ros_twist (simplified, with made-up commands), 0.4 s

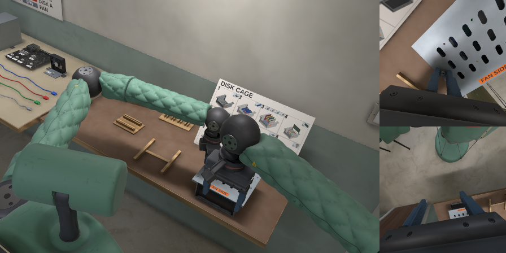R 361 -214 342, 0 0 -100, -4 100 0, 80. L 690 -16 91, 0 0 -100, -77 -64 0, 18. Base. Camera -243 -410 1034, 70 37 -61, 55 -82 13

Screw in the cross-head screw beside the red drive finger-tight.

right_twist: {linear: {x: 0.000, y: 0.000, z: 0.000}, angular: {x: 0.00, y: 0.00, z: 0.00}}
right_gripper: {position: 0.080}
left_twist: {linear: {x: -0.002, y: 0.001, z: 0.002}, angular: {x: 0.00, y: 0.00, z: 0.56}}
left_gripper: {position: 0.023}
cmd_vel: {linear: {x: 0.000, y: 0.000}, angular: {z: 0.000}}
